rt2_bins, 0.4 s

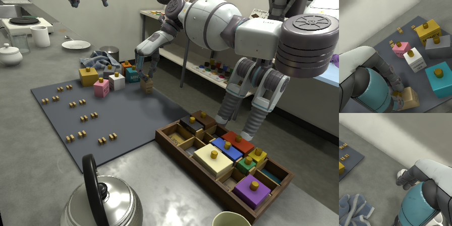R 591 -572 1163, 0 0 -100, 100 0 0, 119, tips 21 -14 152, 30 130 154, 6 130 155. L 566 -153 979, 1 0 -100, -100 0 -1, 8, tips 22 -41 153, 34 -69 155, 9 -70 155. Base. Camera 1030 478 1339, -57 -59 -56, -76 64 10

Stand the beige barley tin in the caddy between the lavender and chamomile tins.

0 128 128 128 128 128 128 0 128 128 128 128 128 128 128 128 128 128 128 128 128 128 128 255 129 122 126 127 126 127 128 130 127 128 128 128
